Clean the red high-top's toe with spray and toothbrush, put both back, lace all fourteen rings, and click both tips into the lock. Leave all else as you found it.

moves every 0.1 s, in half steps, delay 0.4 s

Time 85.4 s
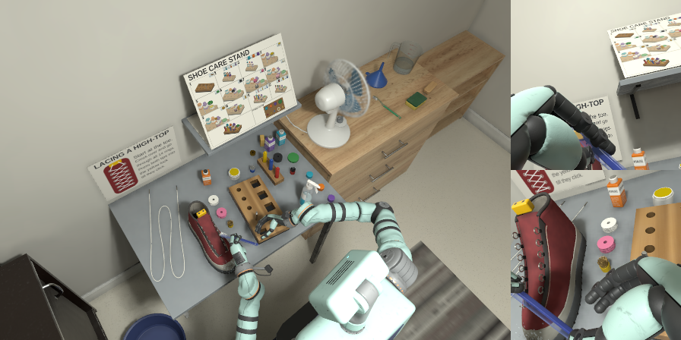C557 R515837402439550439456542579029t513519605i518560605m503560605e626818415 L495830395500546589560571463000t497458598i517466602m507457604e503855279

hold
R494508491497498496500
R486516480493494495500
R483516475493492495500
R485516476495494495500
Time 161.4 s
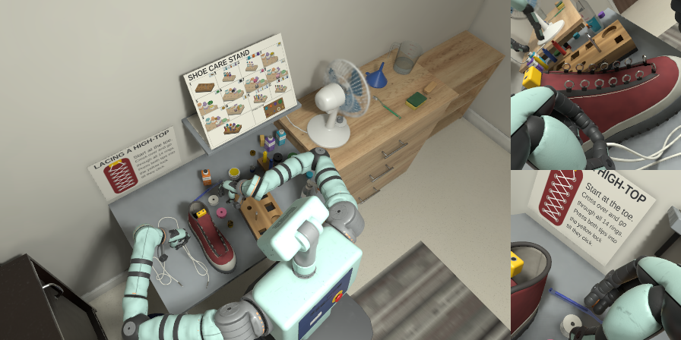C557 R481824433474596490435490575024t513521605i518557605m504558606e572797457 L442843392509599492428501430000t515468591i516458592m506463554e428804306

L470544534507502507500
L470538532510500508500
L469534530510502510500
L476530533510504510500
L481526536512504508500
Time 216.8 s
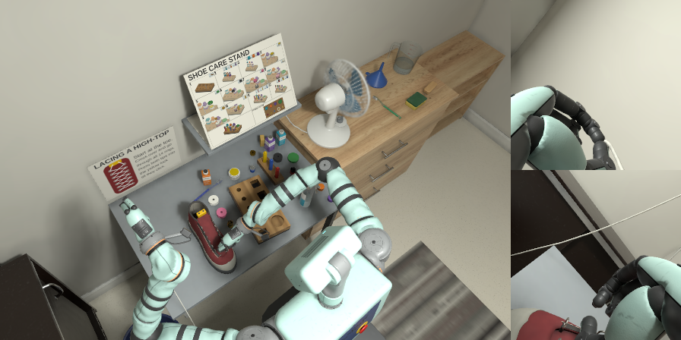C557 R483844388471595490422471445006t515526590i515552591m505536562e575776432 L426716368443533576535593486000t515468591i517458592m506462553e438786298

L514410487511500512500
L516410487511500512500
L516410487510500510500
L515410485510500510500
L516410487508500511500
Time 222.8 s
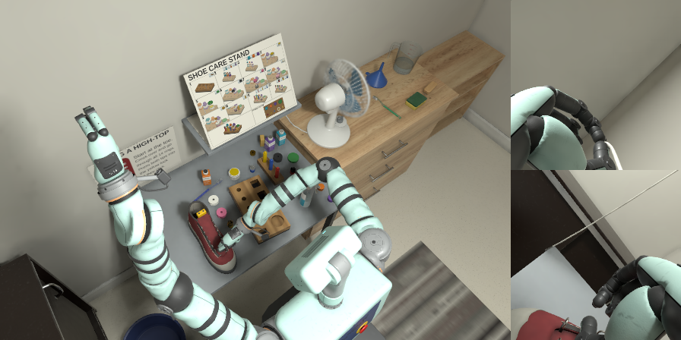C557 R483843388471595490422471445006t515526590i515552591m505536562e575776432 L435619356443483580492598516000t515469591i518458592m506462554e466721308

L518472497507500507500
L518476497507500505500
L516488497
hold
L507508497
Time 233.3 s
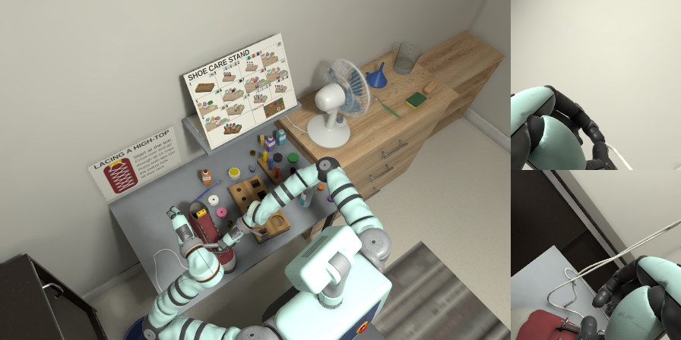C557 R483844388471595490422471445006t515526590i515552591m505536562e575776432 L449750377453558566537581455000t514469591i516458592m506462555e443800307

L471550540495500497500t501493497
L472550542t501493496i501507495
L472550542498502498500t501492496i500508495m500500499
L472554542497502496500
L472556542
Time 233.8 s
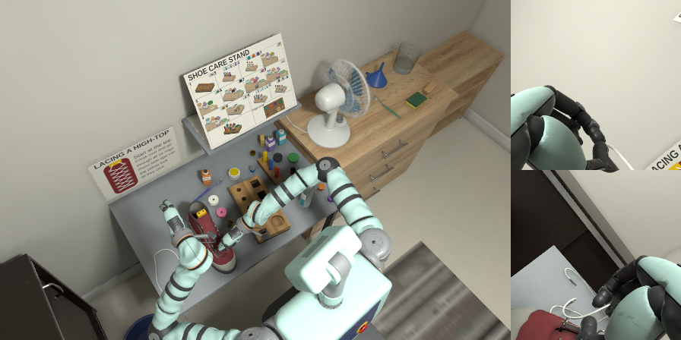C557 R483844388471595490422471445006t515526590i515552591m505536562e575776432 L440763388454562564540578452000t514468591i517458592m506462555e445809305

L472558542t501491495
L472560542498500498500
L470560545i501508494
L470558543
L471562540500500498500e507500527
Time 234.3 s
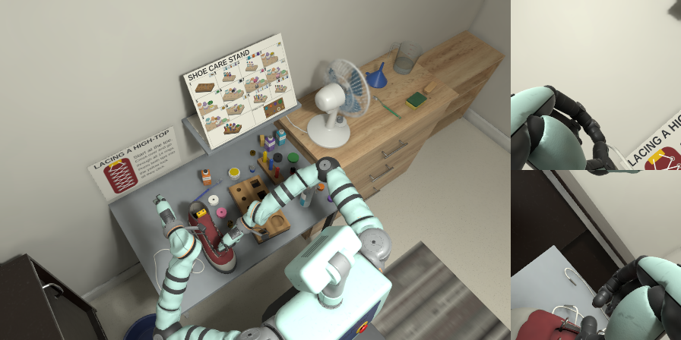C557 R483844388471595490422471445006t515526590i515552591m505536562e575776432 L431779401456565562541576449000t514468591i517458592m506462553e448815304

L471564538
L466566533500500500500
L465568531
L467570529
L468570525
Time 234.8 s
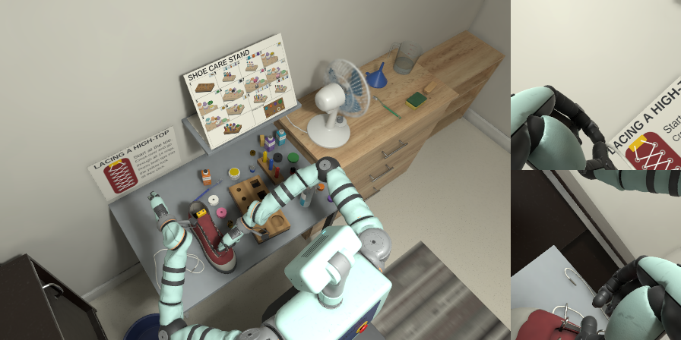C557 R483844388471595490422471445006t515526590i515552591m505536562e575776432 L421796413457567561542574448000t514468591i516458592m506462553e451819306

L467570508500500498500
L464572491497500496500
L462572481495500495500t502492496i502507495
L467572478495500495500t501495497i501505497
L484574469490498492500t501496498i501504498
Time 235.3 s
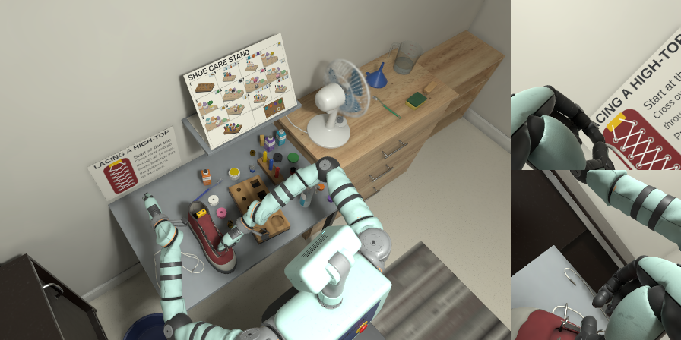C557 R483844388471595490422471445006t515526590i515552591m505536562e575776432 L411816423457567560542574447000t514468591i516458592m506462553e454822310

L503572461486498489500m499500501e496492503
L512570457484500489500i501504497
L516572456483500487500t501495498
L521570461481500487500
L528564466479502486500
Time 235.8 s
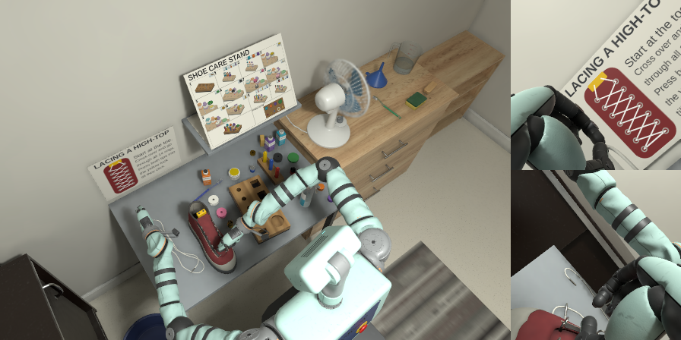C557 R483844388471595490422471445006t515526590i515552591m505536562e575776432 L402837418460573556545569443000t514469591i516458592m506462553e455825307

L533562469479500484500
L535560471481500485500t501495497i500505497
L535560471481502485500t501494497i500506496
L533556473481500485500t501495497i501504497
L523534481488500490500
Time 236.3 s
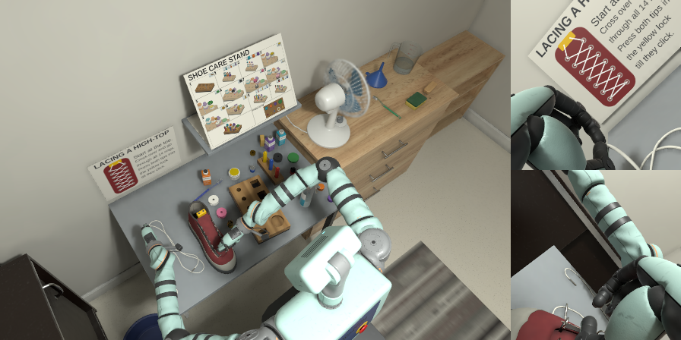C557 R483844388471595490422471445006t515526590i515552591m505536562e575776432 L406856407470585543552552433000t514469591i517458592m505462554e454827298

Lt500495498
L506502497498500500500
Li499504498
hold
hold
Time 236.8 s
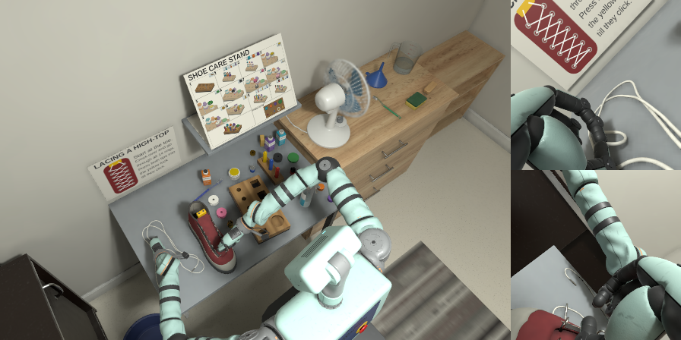C557 R483844388471595490422471445006t515526590i515552591m505536562e575776432 L413871400480594529558535426000t515469591i518459591m505462554e454828296

hold
L504500499m500500501
hold
hold
hold
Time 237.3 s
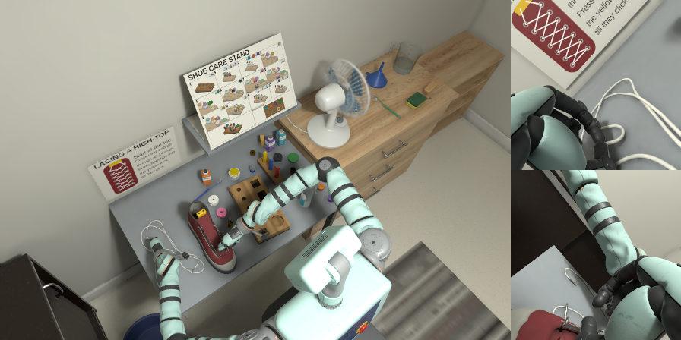C557 R483844388471595490422471445006t515526590i515552591m505536562e575776432 L413871400480594528558534426000t514468591i517458592m505462554e454828296

L506502497t501496498i500503498m500501501
L506506497t500500499i499498499m500501503
L506508497t500504499i498491500m500501506
L506506497t500506499i498489500m500501506
L506500497i498491500m500500505
L506492497m500500502e494484534
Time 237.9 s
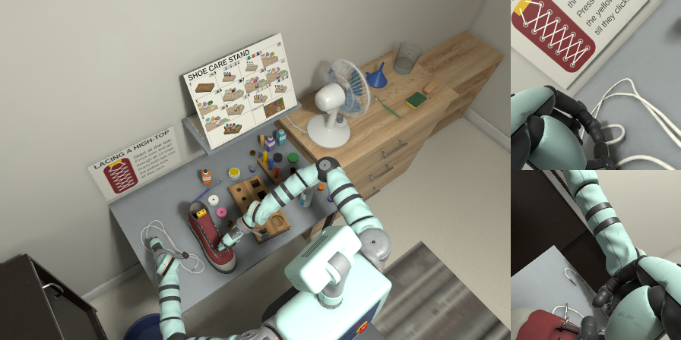C557 R483844388471595490422471445006t515526590i515552591m505536562e575776432 L413871401480594528558534426000t514468591i517458592m505463555e454828296

L506474497
L507460495500502498500
L521460484497504493500
L535466471495508487500
L550474456492512481500
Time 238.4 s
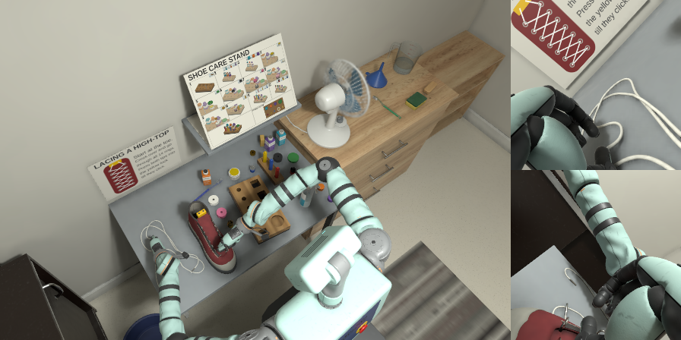C557 R483844388471595490422471445006t515526590i515552591m505536562e575776432 L413871401480594528558534426006t514474590i515447591m505464562e454827296

L562482443490514478500
L566486440489516476500
L564492441489518474500
L561506447489516476500
L556522450490514478500
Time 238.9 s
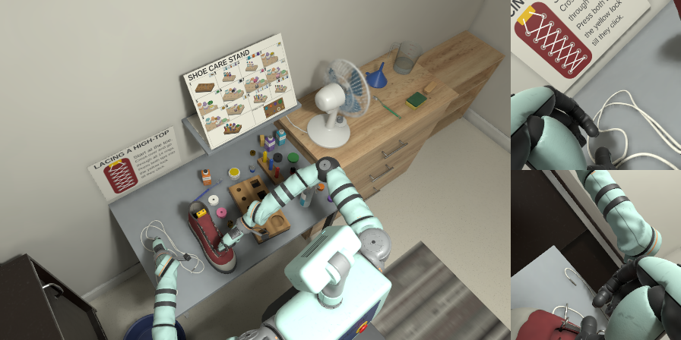C557 R483844388471595490422471445006t515526590i515552591m505536562e575776432 L421861393492597525555525421007t514474590i515447591m505464562e449821288

L552528453491512477500
L548528456492512479500
L531518472
L514508489497502496500
hold
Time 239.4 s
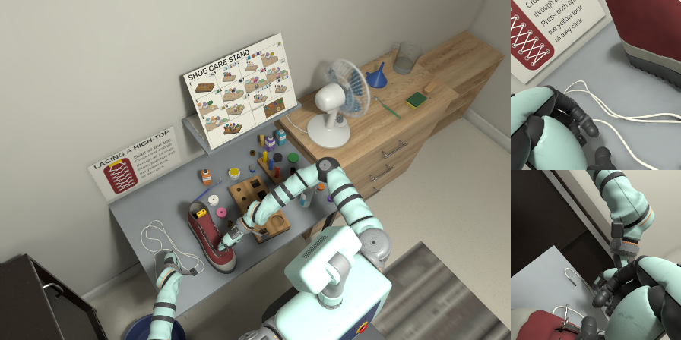C557 R483844388471595490422471445006t515526590i515552591m505536562e575776432 L438862379516598515547506412007t514474590i515447591m505464562e446814275

hold
L504498499500516500500
L506498501500532502500
L508498500501536504500
L508496500501536504500
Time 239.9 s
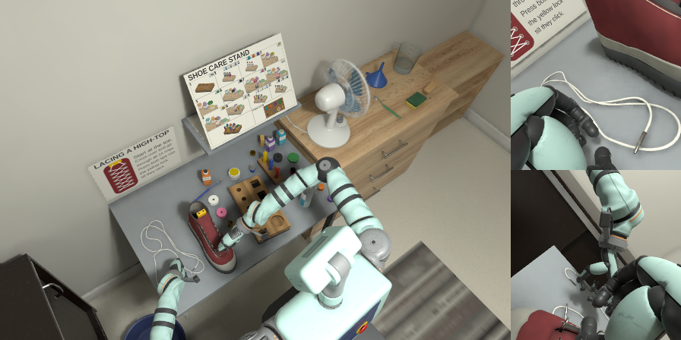C557 R483844388471595490422471445006t515526590i515552591m505536562e575776432 L443866374523597511543500410007t514474590i515447591m505464562e446813271

L508498498500536502500
L508498500500536502500
L508498500501536504500
L508496500501536504500
L508496500500536502500
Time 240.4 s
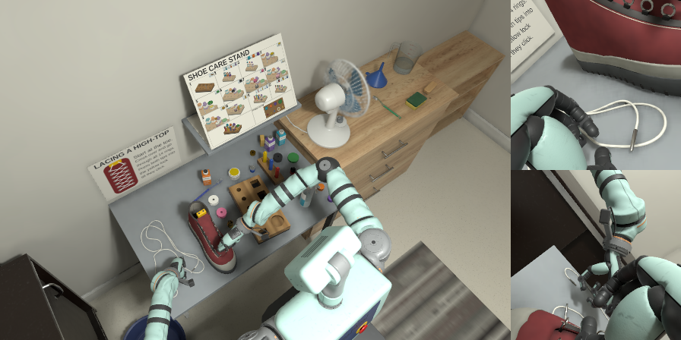C557 R483844388471595490422471445006t515526590i515552591m505536562e575776432 L444865374524597504515501401007t514474590i515447591m505464562e445810273

L506498501500534502500
L508498500501534504500
L508498498501536504500
L508498500501536504500
L508498500501536504500
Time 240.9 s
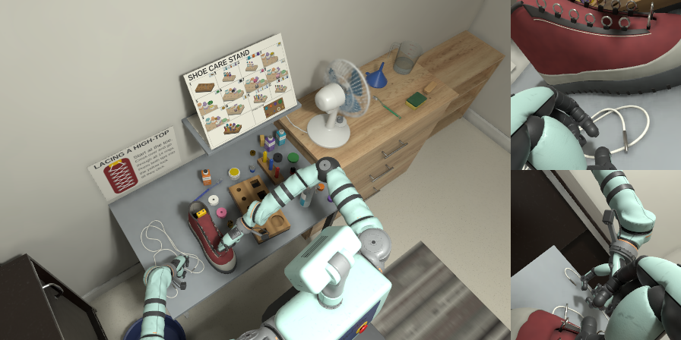C557 R483844388471595490422471445006t515526590i515552591m505536562e575776432 L445864375522598497480502402007t514474590i515447591m505464562e444811279

L508498500501536504500
L508498500498536502500
L508498500498536502500
L509500502500534502500
L511502504500534502500
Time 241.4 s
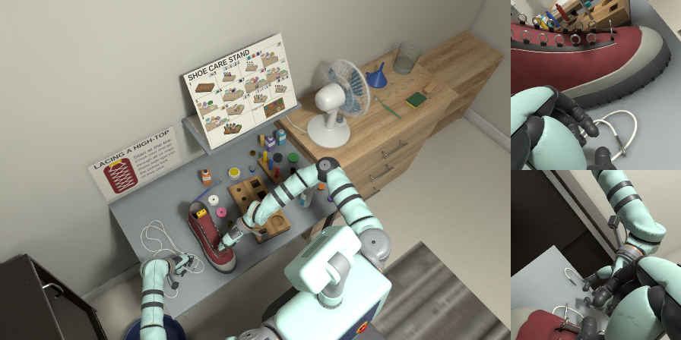C557 R483844388471595490422471445006t515526590i515552591m505536562e575776432 L447864375517598491447502415007t514474590i515447591m505464562e444812286

L513504504500536502500
L513504506500536502500
L514504508500536500500
L511504506500536500500
L511504506502534502500
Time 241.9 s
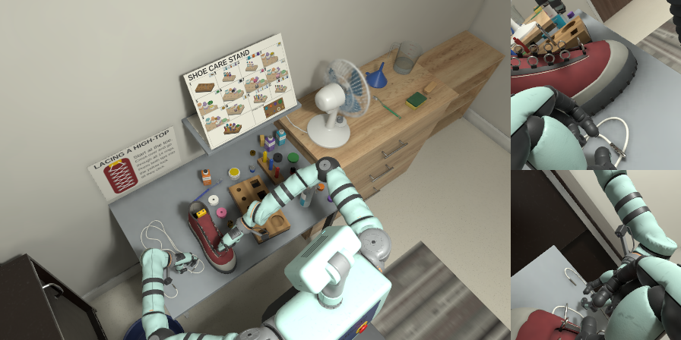C557 R483844388471595490422471445006t515526590i515552591m505536562e575776432 L448864376511598486421501438007t514474590i515447591m505464562e445812296

L513504506502536502500
L517504505500538502500
L520502506502538502500
L522500508502538502500
L522500508502540502500
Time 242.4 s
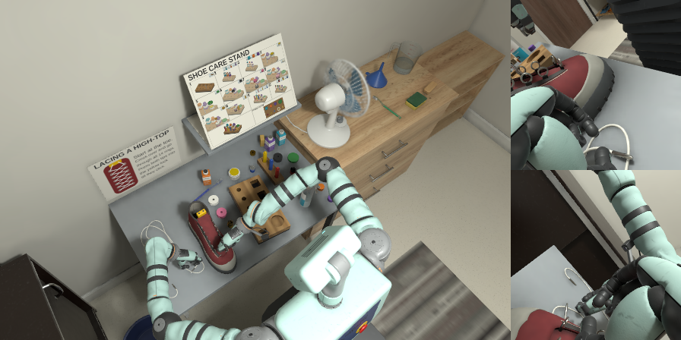C557 R483844388471595490422471445006t515526590i515552591m505536562e575776432 L450866379506599485405501469007t514474590i515447591m505464562e447812308

L524498508504540501500
L526498507504542501500
L526496509504542501500
L528496509504542501500
L530494506506542501500
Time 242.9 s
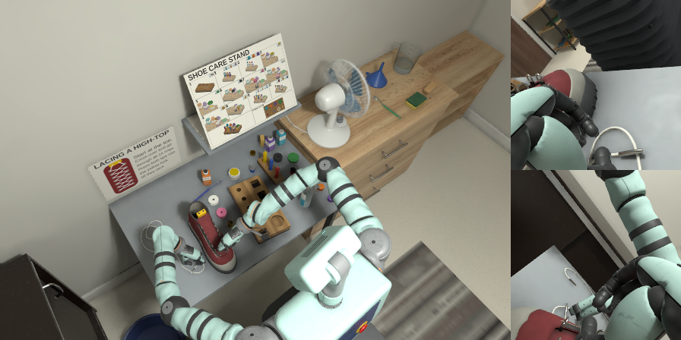C557 R483844388471595490422471445006t515526590i515552591m505536562e575776432 L452867381500599484400501504007t514474590i515447591m505464562e452811320

L527492503506528501500
L523490502504514501500
hold
hold
L519494492506510501500
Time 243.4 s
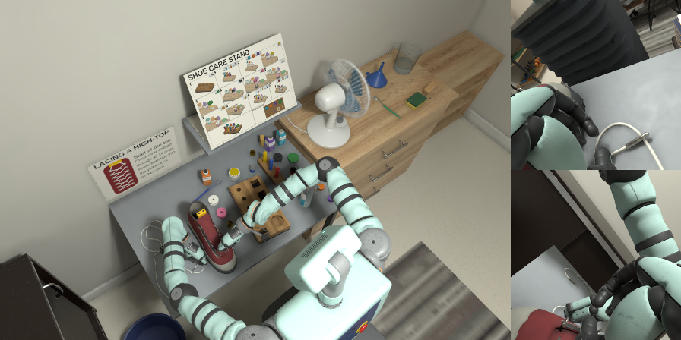C557 R483844389471595490422471445006t515526590i515552591m505536562e575776432 L454869383496599485407501536007t514474590i515447591m505464562e458810330

L515502485504512501500
L511504484504512501500
L511502484504512501500
L517502491
L520502498
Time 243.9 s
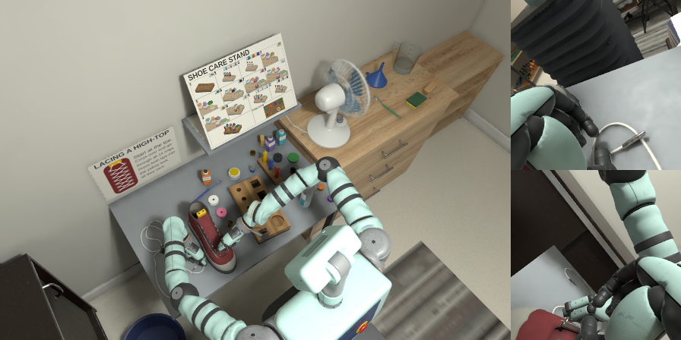C557 R483844388471595490422471445006t515526590i515552591m505536562e575776432 L454870382494599485407501538007t514474590i515447591m505464562e458810330

L520502500
L520502500
hold
hold
L520488500
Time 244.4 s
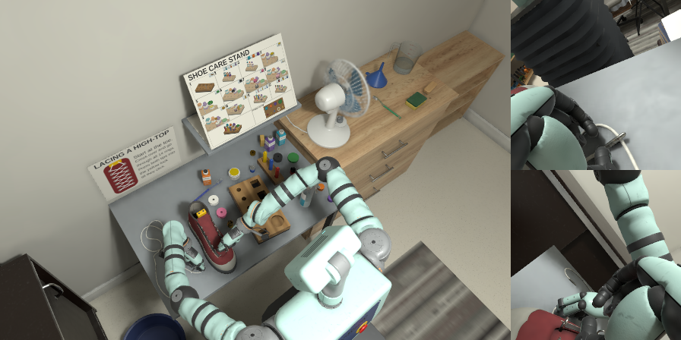C557 R483844388471595490422471445006t515526590i515552591m505536562e575776432 L452874379494599484408500540007t514474590i515447591m505464562e458812328

hold
Lt500497500i500502500
Lt500495500i500505500
hold
Li500505500
Lt500498500i500505500
Li500505500
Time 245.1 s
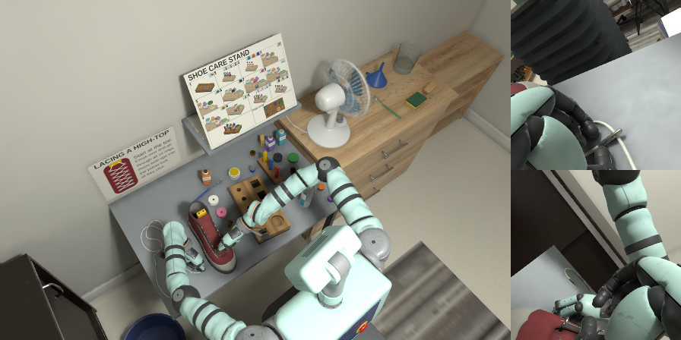C557 R483844388471595490422471445006t515526590i515552591m505536562e575776432 L452875379493598484408500540005t514473590i515448591m505464562e459813329

Lt500498501i501505500
Lt500497500i501505499
Lt500501500i500501500
Lt500497498i500503498m500500499
Lt501496497i501505497m500500497
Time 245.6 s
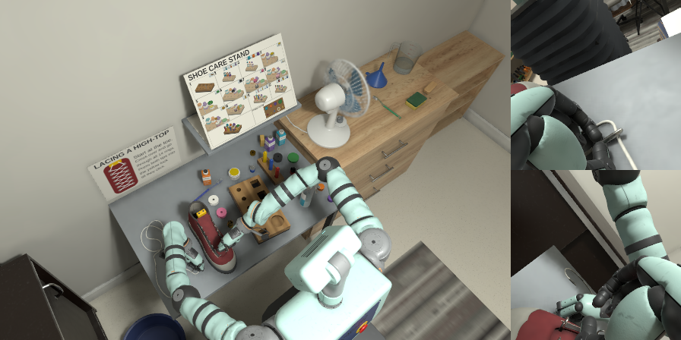C557 R483844388471595490422471445006t515526590i515552591m505536562e575776432 L452875379493598484408500540000t514469590i516454592m505464562e459812329

hold
Lm500500497
Lm500500497
hold
L520486500
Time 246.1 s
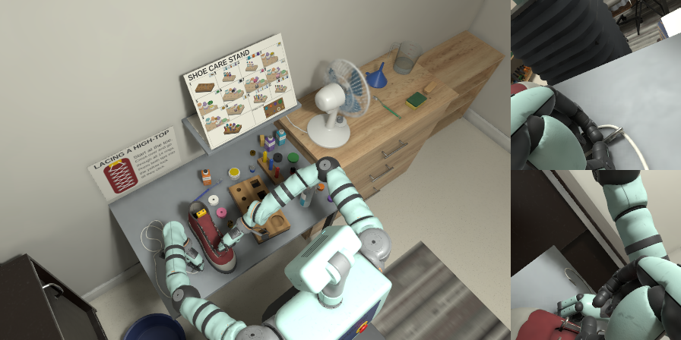C557 R483844388471595490422471445006t515526590i515552591m505536562e575776432 L452875380493598484408500540000t515469590i516456592m505464560e459812329

L520476500m500500498
L518462499
L518456499
L520458500504506501500m500499499
L521472502
hold
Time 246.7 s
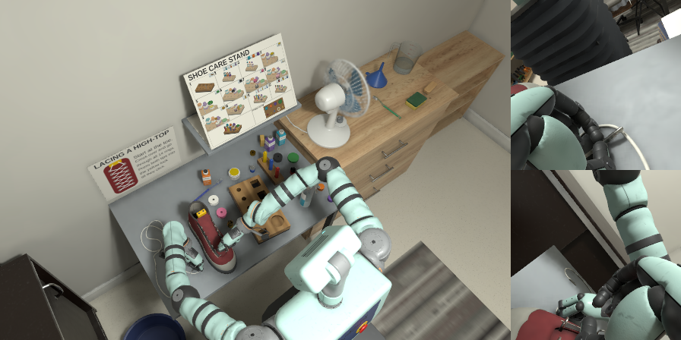C557 R483844388471595490422471445006t515526590i515552591m505536562e575776432 L452874379493598484408500540000t515469590i516456592m505464557e458812329

hold
hold
L518486499504492499500
L516480499504476499500
L516480499504470499500
